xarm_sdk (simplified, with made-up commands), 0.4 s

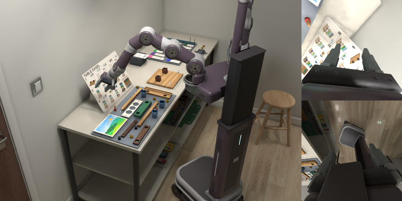R 227 -364 1066, -11 12 -99, -81 -58 2, 94. L 494 590 1014, 54 32 -78, 32 78 54, 60. Base. Camera -1145 1369 2112, 68 -48 -56, -58 -81 0
right.set_servo_cartesian([227.4, -364.3, 1065.8, 178.8, 9.0, -54.4])
right.set_gripper_position(850)
left.set_servo_cartesian([493.9, 589.7, 1013.7, 145.1, 18.5, 145.3])
left.set_gripper_position(543)
base.move(0.0, 0.0, 0.0)

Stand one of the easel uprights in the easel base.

right.set_servo_cartesian([227.1, -364.3, 1065.9, 178.8, 9.0, -54.4])
left.set_servo_cartesian([524.1, 560.9, 997.1, 145.6, 23.2, 138.9])
base.move(0.1, 0.0, 0.0)
